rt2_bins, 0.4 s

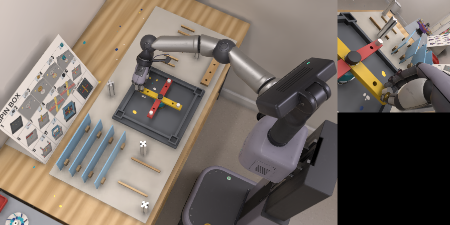R 585 -123 101, -5 0 -100, 1 100 0, 7, tips 14 30 105, 20 50 106, 6 49 106, -8 35 49. Base. Camera 227 587 1608, 13 -40 -91, -90 -43 6

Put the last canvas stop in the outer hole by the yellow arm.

0 128 128 129 128 128 128 230 127 120 130 129 133 129 128 133 130 128 128 128 128 128 128
